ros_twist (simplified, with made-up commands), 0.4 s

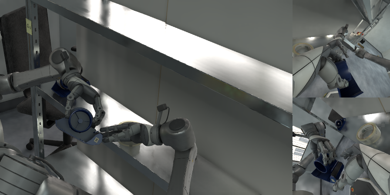R 500 2 119, -89 44 -10, 44 79 -42, 95, tips 10 -4 134, 25 107 136, 6 107 135, -11 107 131. L 452 71 165, -67 -59 -45, -73 65 24, 65, tips 12 -10 134, 26 -91 135, 7 -92 135, -11 -94 131. Camera -201 -892 849, 61 64 -46, 74 -66 7

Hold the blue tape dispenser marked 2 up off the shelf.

right_twist: {linear: {x: -0.062, y: 0.030, z: -0.007}, angular: {x: 0.01, y: 0.00, z: 0.00}}
right_gripper: {position: 0.082}
right_thumb: {thumb_x: 0.002, thumb_y: 0.016, thumb_z: 0.000}
right_index: {index_x: 0.000, index_y: -0.020, index_z: -0.001}
right_middle: {middle_x: 0.000, middle_y: -0.016, middle_z: 0.000}
right_ring: {ring_x: 0.000, ring_y: -0.016, ring_z: 0.000}
left_twist: {linear: {x: 0.000, y: 0.000, z: 0.000}, angular: {x: 0.00, y: 0.00, z: 0.00}}
left_gripper: {position: 0.050}
left_thumb: {thumb_x: 0.000, thumb_y: 0.000, thumb_z: 0.000}
left_index: {index_x: 0.000, index_y: 0.000, index_z: 0.000}
left_middle: {middle_x: 0.000, middle_y: 0.000, middle_z: 0.000}
left_ring: {ring_x: 0.000, ring_y: 0.000, ring_z: 0.000}
